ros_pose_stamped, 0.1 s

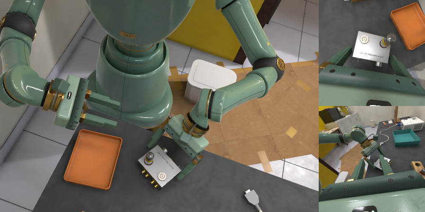R 601 85 211, -14 94 -31, 99 15 2, 42. L 600 240 39, 47 -32 -82, -56 -83 0, 110. Camera 956 194 888, -52 -1 -85, -24 96 13
right_pose: {position: {x: 0.6006, y: 0.0847, z: 0.2110}, orientation: {x: -0.522, y: -0.617, z: -0.389, w: 0.443}}
right_gripper: {position: 0.0422}
left_pose: {position: {x: 0.5999, y: 0.2405, z: 0.0389}, orientation: {x: 0.912, y: -0.282, z: 0.286, w: 0.088}}
left_gripper: {position: 0.1100}

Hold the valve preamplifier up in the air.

right_pose: {position: {x: 0.6004, y: 0.0847, z: 0.2111}, orientation: {x: -0.521, y: -0.617, z: -0.389, w: 0.443}}
left_pose: {position: {x: 0.6090, y: 0.2334, z: 0.0221}, orientation: {x: 0.912, y: -0.282, z: 0.287, w: 0.087}}
